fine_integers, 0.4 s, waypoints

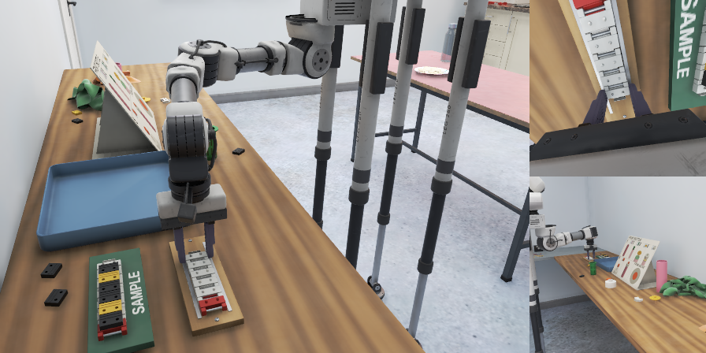R 605 528 30, 0 0 -100, 99 11 0, 39. Base. Camera 622 1181 501, -19 -87 -44, -98 21 0
60547,52828,3020,-20919,-23437,-7,3913,0,0,0

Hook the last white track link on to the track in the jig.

60548,52824,3311,-20913,-23434,-5,5113,-3,2,0
